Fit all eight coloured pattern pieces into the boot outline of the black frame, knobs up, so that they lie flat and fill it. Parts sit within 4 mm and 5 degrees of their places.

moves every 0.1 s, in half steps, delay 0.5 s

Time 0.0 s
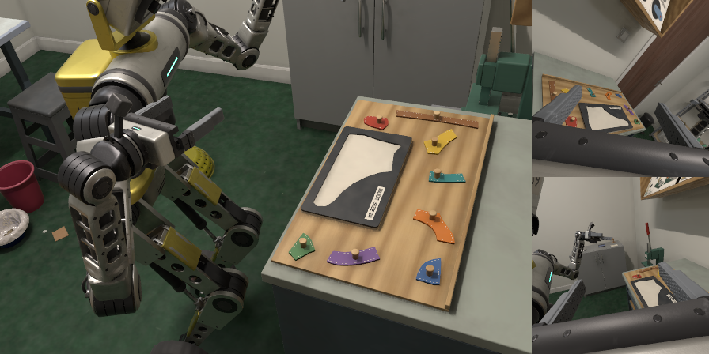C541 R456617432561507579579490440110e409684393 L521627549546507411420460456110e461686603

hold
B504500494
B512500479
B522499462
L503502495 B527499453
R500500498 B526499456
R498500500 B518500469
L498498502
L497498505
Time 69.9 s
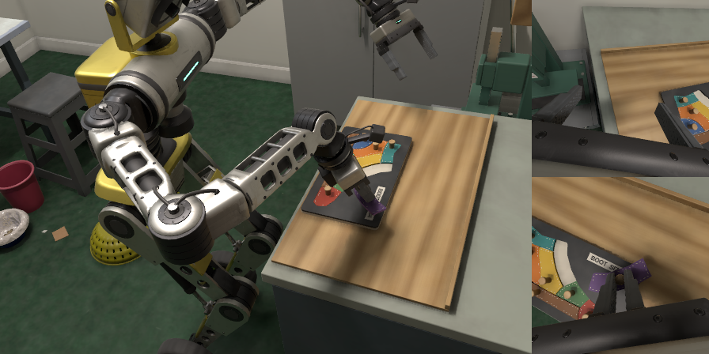C541 R529683439545589506514500401013e454637386 L573670528546571447425500434110e496631608

R506500527500538500500
R506500527500538500500
R506500527500538500500
R506500527500538500500
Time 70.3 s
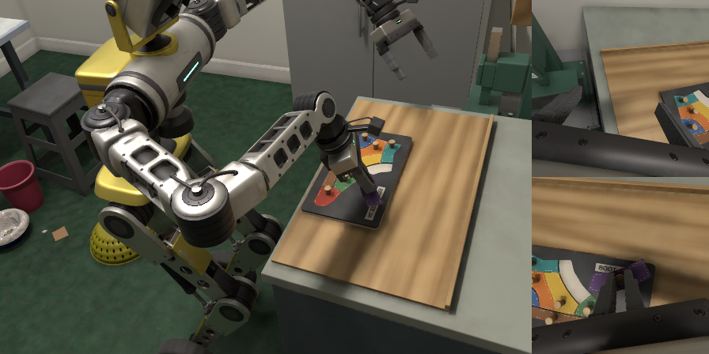C541 R531683445545589491481500402013e463637393 L573670528546571447425500434110e496632608

R506500527500538500500
R504500528500540500500
R504500528500540500500
R504500528500538500500
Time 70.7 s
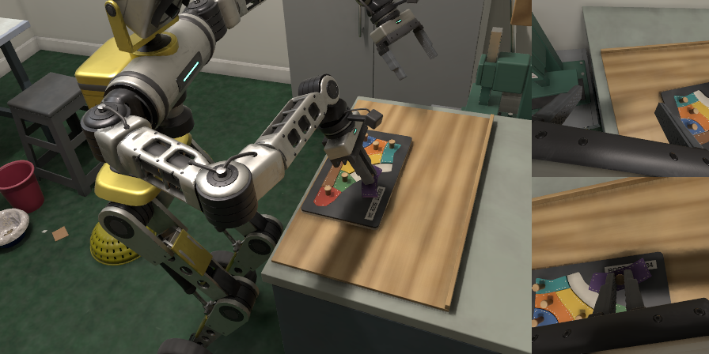C541 R532683450541589480457500410013e471637402 L573670528546571447425500434110e496632608

R502502528500538500500e522482551 Le500498500
R502504528500538500500e520464554
R504506528500538498500e518472554
R505510530500538500500e514490552
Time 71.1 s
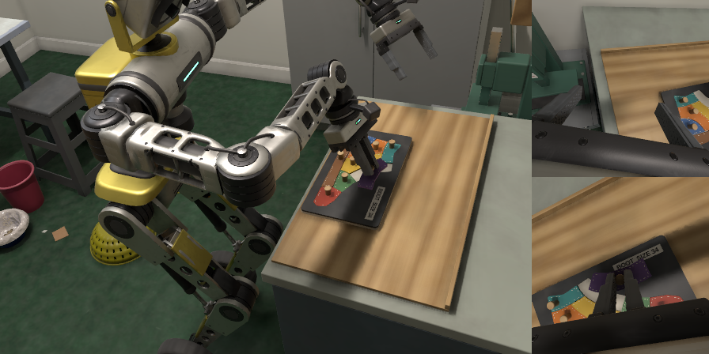C541 R533683456533589469433500426013e478637413 L573670528546571447425500434110e496632608

R502512528500538500500e512488555
R502512524500536500500e510494549
R503508518500528498500e508502539
R500506510500520500500e504506524
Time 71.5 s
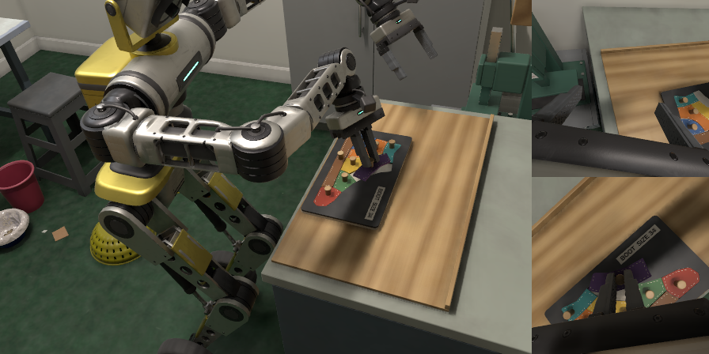C541 R534684462523589461415500448013e482632425 L573670528546571447425500434110e496631608

R499504504502512500500e502500510
hold
R500500500
hold
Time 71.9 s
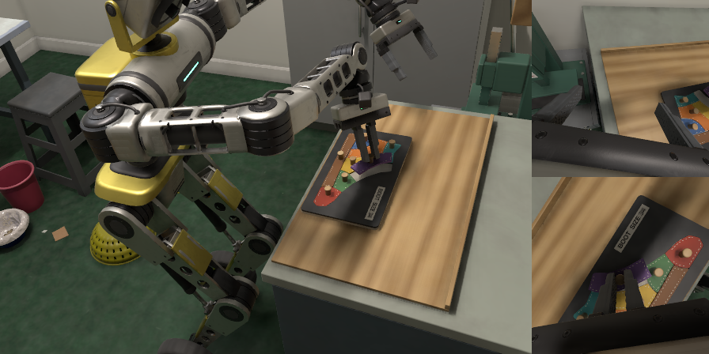C541 R535686468512589456404500473013e485631435 L573670528546571447425500434110e496631608

hold
R500508500
R500518498
R500524498
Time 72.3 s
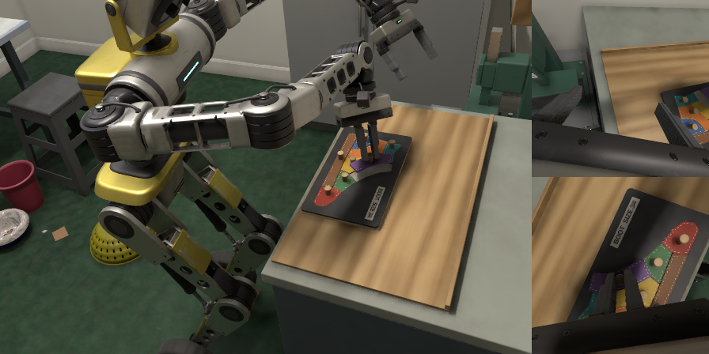C541 R535687468509589456402500480013e485631437 L573670528546571447425500434110e496631608

R500522498
R500518500
R500516500
R500512502
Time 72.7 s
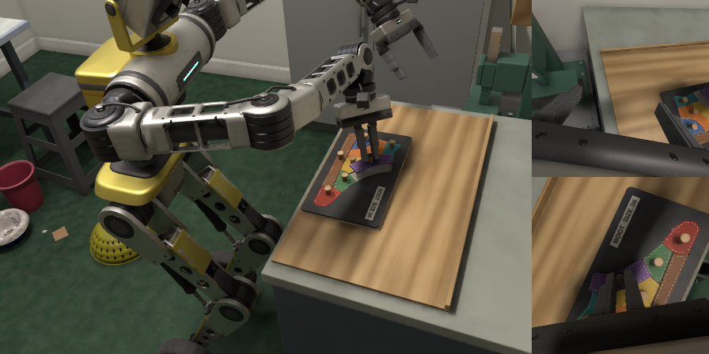C541 R535689468509589456402500480013e485632436 L573670528546571447425500434110e496631608

R500508500
R500504500
hold
R500504500500500500500
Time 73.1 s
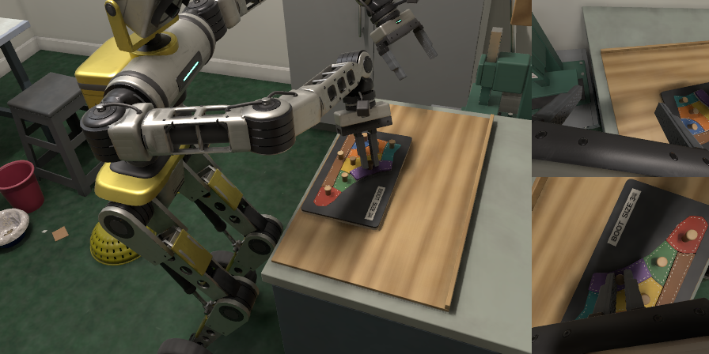C541 R535693468509589456402500480013e485634437 L573670528546571447425500434110e496631608

hold
R500504500500500500514
R500504500500500500511
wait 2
R500498500
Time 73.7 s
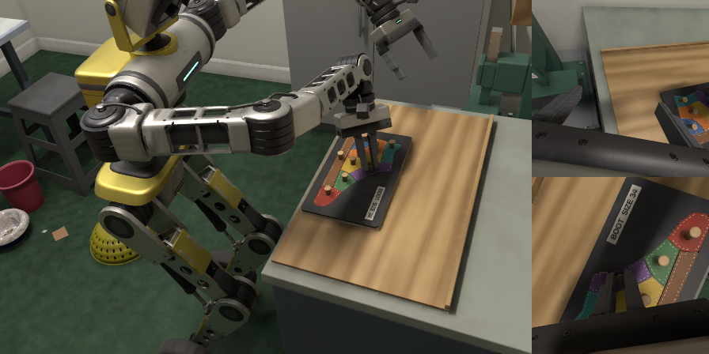C541 R535694468510589456402501480013e485635437 L573670528546571447425500434110e496631608

R500488500
R500478500
R498466502498494500500
R493460509496488499529
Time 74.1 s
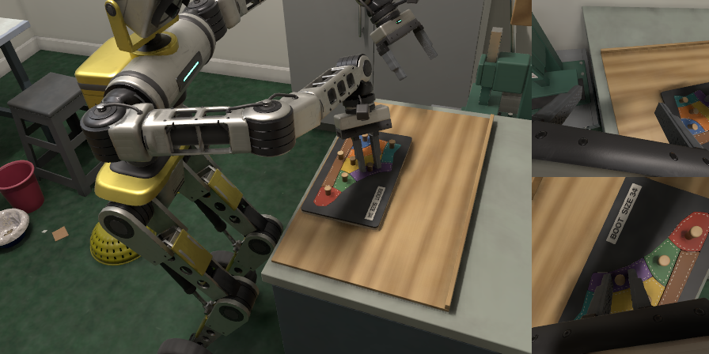C541 R535694468510589456402501480024e485635437 L573670528546571447425500434110e496631608

R487462518491478497500e499464504
R480468527488470498540e498458510
R473470535487466496528e498462512
R472466539487466496540e496464515
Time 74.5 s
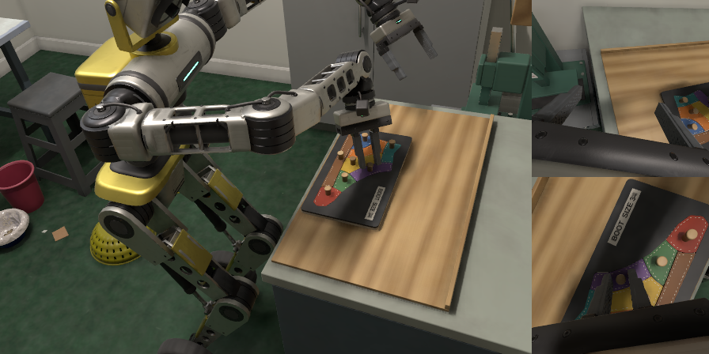C541 R535690469511589455402501479024e485633436 L573670528546571447425500434110e496631608

R474454538487466494500e491444518
R475446536489468494500e489440520
R482450527491474495500e489454510
R490464516493482497500e493474505
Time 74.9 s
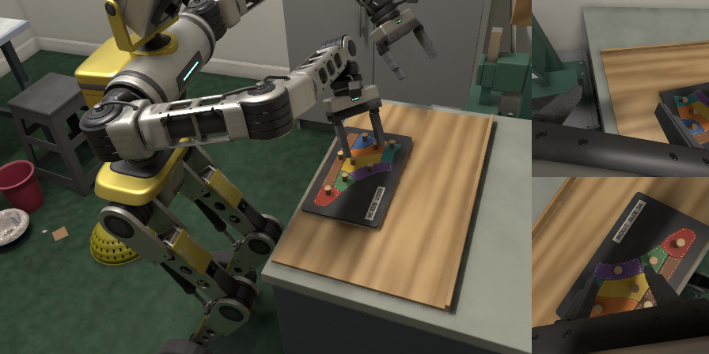C541 R530682474522585452409501459081e485625438 L573670528546571447425500434110e496631608

R497480507496490499500e496488501
Re498496500
hold
hold
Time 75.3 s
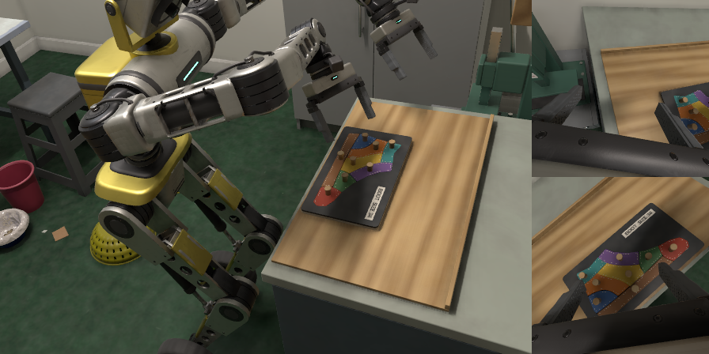C541 R525672482537580452421500439109e483614441 L573670528546571447425500434110e496631608

hold
hold
hold
hold
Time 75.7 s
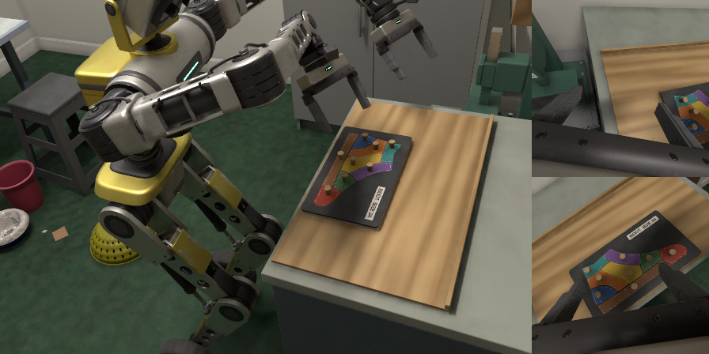C541 R525669482540578452423500436109e482612441 L573670528546571447425500434110e496631608

hold
hold
hold
hold
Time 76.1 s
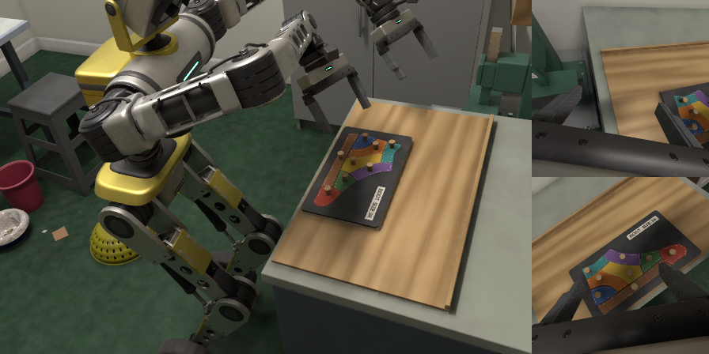C541 R525669482540578452423500436109e482612441 L573670528546571447425500434110e496631608

hold
hold
hold
hold
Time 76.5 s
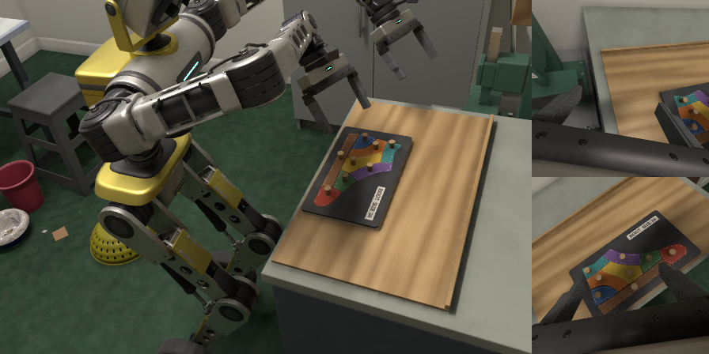C541 R525669482540578452423500436109e482612441 L573670528546571447425500434110e496631608

done
